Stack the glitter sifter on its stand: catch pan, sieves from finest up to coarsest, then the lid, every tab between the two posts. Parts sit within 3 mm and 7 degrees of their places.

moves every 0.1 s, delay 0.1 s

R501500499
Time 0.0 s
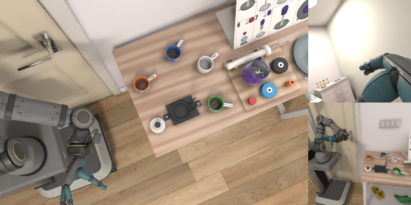C580 R458676215555521419428463442081t513490603i518589604m503590605e378651274

B504499501
B515495503
B530490505
B544485507
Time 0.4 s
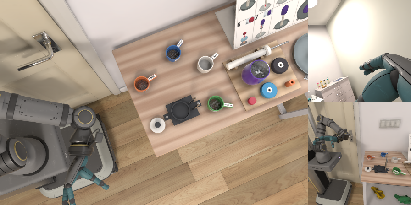C580 R461676215555520419428463441081t513490603i518589604m503590605e380651274

B553482509
B557481510
B557482510
B552483509
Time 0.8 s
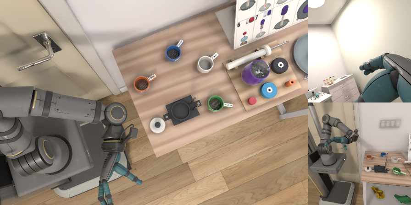C580 R485676218557521420429463440081t513490603i518589604m503590605e400651275

B542486508
B528490505
B513496502
hold
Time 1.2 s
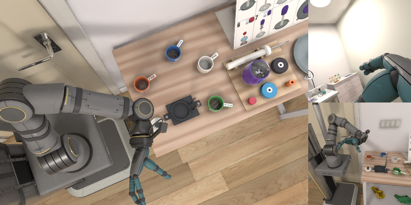C580 R502677221558521422431463438081t513490603i518589604m503590605e418651276

hold
hold
hold
hold
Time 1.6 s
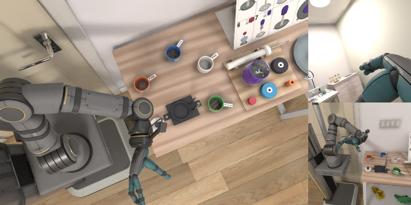C580 R501676221559521422430463438081t513490603i518589604m503590605e418651276

R502500500501499500500
R505499503503497500500
R510499507506494501500
R516498513509491502500e495492484
R522498518512487503500e495489477
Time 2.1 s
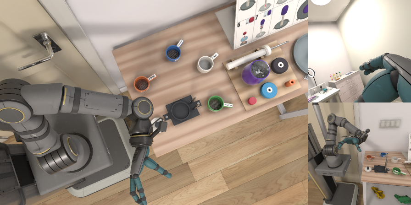C580 R503676222561523424432465436081t513490603i518589604m503590605e418650275

R528498524515483504500e496487470
R532498530518479505500e498486466
R537500536520476507500e502486462
R540502543520473509500e509487460
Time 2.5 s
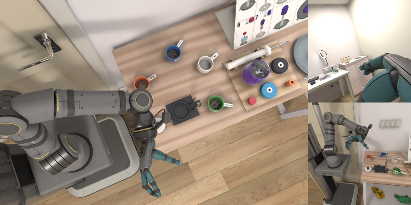C580 R511676230571537440446474420081t513490603i518589604m503590605e417646267

R543506549519471511500e517489461
R544510555518469513500e525491464
R544515561516468515500e532495470
R543520567513467516500e538498477
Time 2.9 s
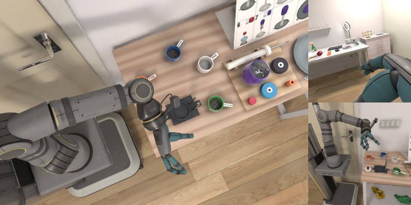C580 R525678247579555475477489403081t513490603i518589604m503590605e422642253

R540526572509467516500e542502487
R535531576506468515500e544505497
R529535578503469514500e542509507
R522537578500470512500e539512515
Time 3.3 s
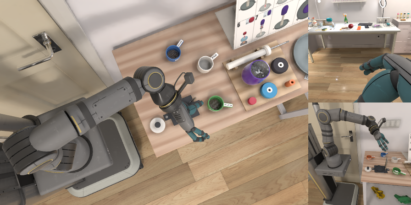C580 R538686271570571511515501401081t513490603i518589604m503590605e436642248

R515538576498472511500e534513521
R509537571496474509500e528514525
R504534565495477507500e522514527
R501530557494480505500e517513526
